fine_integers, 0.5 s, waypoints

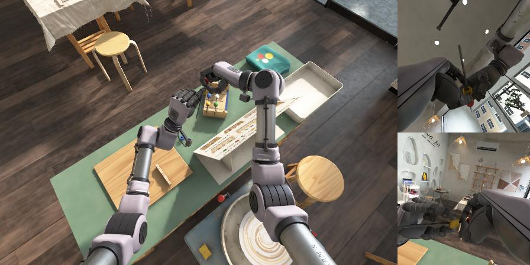R 655 -18 323, 4 66 -75, 69 52 50, 0, tips 15 38 108, 21 50 110, 5 44 70, -11 40 61, -27 39 55. L 624 -9 329, 75 -65 12, 14 -3 -99, 10, tips 16 -27 125, 22 -60 126, 5 -45 62, -12 -43 56, -28 -40 51. Base. Head 0 65. Camera 221 0 857, 43 0 -90, 0 -100 0
65522,-1782,32307,-10498,-25361,-9798,0,1493,3842,10815,2109,4992,10979,500,4374,6953,-1143,4039,6150,-2733,3858,5529,62413,-889,32908,-6581,15997,-17542,1049,1560,-2714,12455,2157,-6002,12623,500,-4523,6239,-1179,-4309,5582,-2770,-3998,5129,0,0,0,0,11278

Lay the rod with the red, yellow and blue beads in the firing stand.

65552,-1796,32361,-10484,-25398,-9835,0,1616,4248,10618,2120,4600,10652,500,4374,6922,-1137,4041,6140,-2710,3865,5521,62506,-695,32696,-6646,16058,-17517,2124,1543,-1918,12454,2266,-7098,12619,500,-4423,6739,-1179,-4109,5982,-2770,-3898,5529,3,28,2,9,11279
